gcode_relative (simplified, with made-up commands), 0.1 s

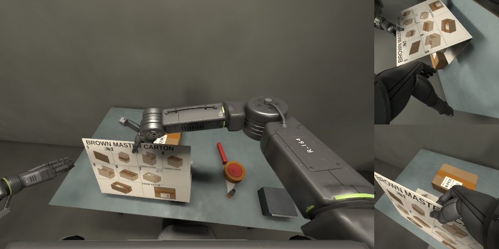R 398 202 306, -43 54 -73, 87 2 -50, 0, tips 13 32 104, 18 41 105, 3 41 103, -11 40 102, -23 39 91. L 355 531 221, 67 22 -71, -31 95 0, 81, tips 13 10 103, 18 -89 104, 3 -89 105, -10 -90 103, -23 -88 85. Base. Head 0 50. Camera 130 3 776, 64 0 -77, 0 -100 0

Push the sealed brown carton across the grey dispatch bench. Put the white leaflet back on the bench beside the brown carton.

T1 G91 G1 X0.3 Y-0.1 Z-11.2
